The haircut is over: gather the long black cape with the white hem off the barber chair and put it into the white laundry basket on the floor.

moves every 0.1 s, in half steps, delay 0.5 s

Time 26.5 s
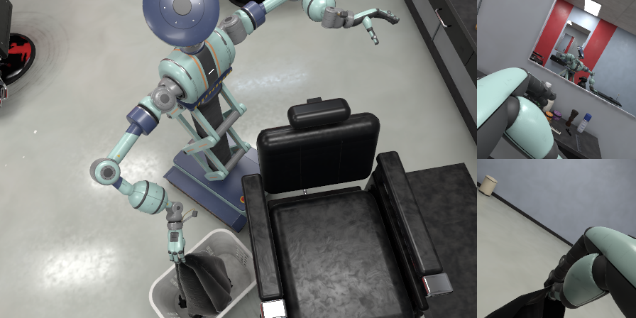C561 R404894345501590457501457410000t513543623i522550626m503550627r488547622e346801406 L614771529570539440430524433096t515512623i521394624m504394625r487393622e533780618

R499606502504498500500e574584506
R498604499504498500500
R497602501
R497592501502500501500
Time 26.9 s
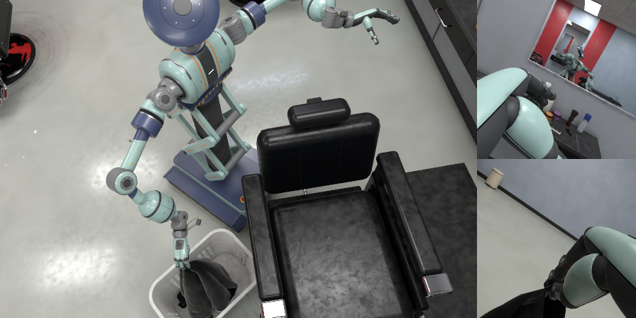C561 R404918345501591459502459409000t513543623i522550626m503550627r488547622e358815403 L615771529570539440430524433096t515512623i521394624m504394625r487393622e533780617

R497580501504500502500
R497564501m503480487
R497548503502500501500
R498524504
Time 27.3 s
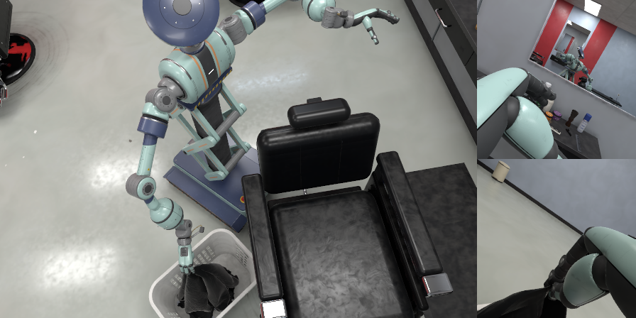C561 R404943345502593462504462407000t513543623i522550626m503550627r488547622e371833407 L615771529570539440430524433096t515512623i521394624m504394625r487393622e533780618

hold
hold
hold
hold
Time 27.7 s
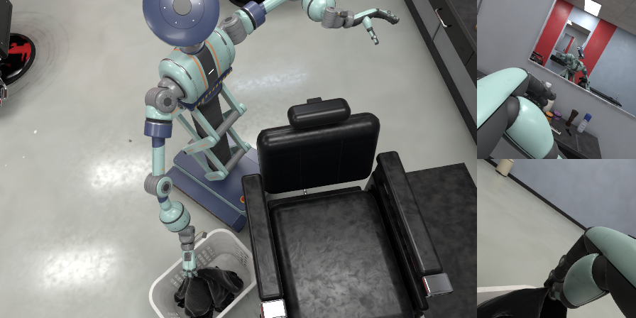C561 R404958345502593464504464407000t513543623i522550626m503550627r488547622e380846414 L614771529570539440430524433096t515512623i521394624m504394625r487393622e533780618

hold
R499494502
R500492500
hold
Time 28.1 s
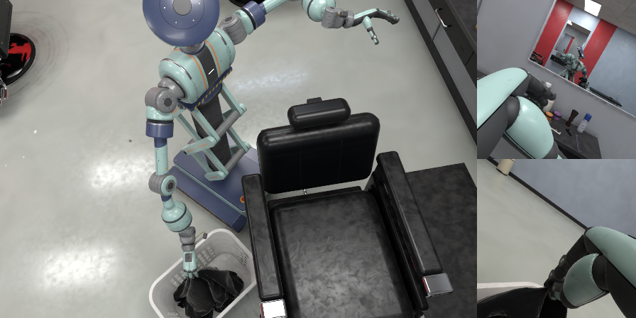C561 R404960345502594465504465407000t513543623i522550626m503550627r488547622e383850418 L614771529570539440430524433096t515512623i521394624m504394625r487393622e533780618

hold
hold
hold
hold
hold
